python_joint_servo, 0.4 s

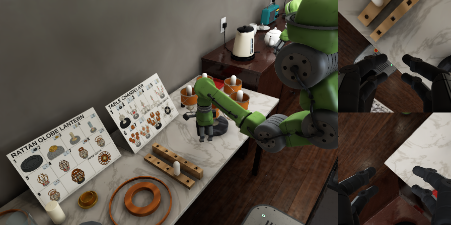R joints 55 -7 87 34 115 154 15, 336 -560 346, -1 1 -100, 70 71 0, 60, tips 19 -38 147, 18 38 147, -18 38 146, -18 -38 147. L joints -11 -34 70 68 133 131 -80, 418 130 199, 1 -1 -100, 72 -69 1, 24, tips 18 20 146, 18 -20 146, -18 -20 146, -18 20 146. Torso joints 838. Base. Camera -28 808 923, 56 -59 -58, -76 -65 -8
right.servo_j([0.957, -0.125, 1.527, 0.596, 2.009, 2.681, 0.258])
right.gripper.move(0.060)
right.move_thumb(0.019, -0.038, 0.147)
right.move_index(0.018, 0.038, 0.147)
right.move_middle(-0.018, 0.038, 0.146)
right.move_ring(-0.018, -0.038, 0.147)
left.servo_j([-0.187, -0.586, 1.226, 1.180, 2.324, 2.279, -1.403])
left.gripper.move(0.024)
left.move_thumb(0.018, 0.020, 0.146)
left.move_index(0.018, -0.020, 0.146)
left.move_middle(-0.018, -0.020, 0.146)
left.move_ring(-0.018, 0.020, 0.146)
torso.move(0.838)
base.move(0.000, 0.000, 0.000)

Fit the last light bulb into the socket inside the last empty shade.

right.servo_j([0.957, -0.126, 1.528, 0.597, 2.008, 2.680, 0.258])
right.move_index(0.018, 0.038, 0.146)
left.servo_j([0.070, -0.352, 0.981, 1.100, 2.407, 2.138, -0.969])
